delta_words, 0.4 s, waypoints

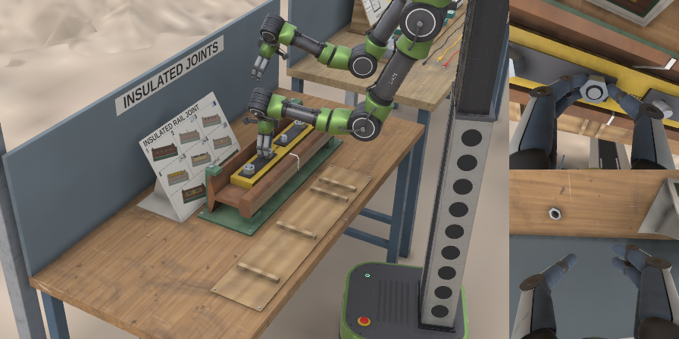R 20 1164 2506, -30 95 6, -34 -5 -94, 49, tips 0 -34 146, 12 33 147, -12 32 146. L 41 1284 2130, 0 100 0, 29 1 96, 27, tips 0 25 144, 12 -18 146, -12 -20 146. Base. Camera 1415, 0 54 84, 100 0 0

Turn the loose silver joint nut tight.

R right 4 down 18 away 11 tipnear 1 ccw 9 tipright 4 open 4t500498500i500502500m500503500 L right 3 up 21 near 3 cw 1 open 4t500503500i500498500m500498500 B500500500
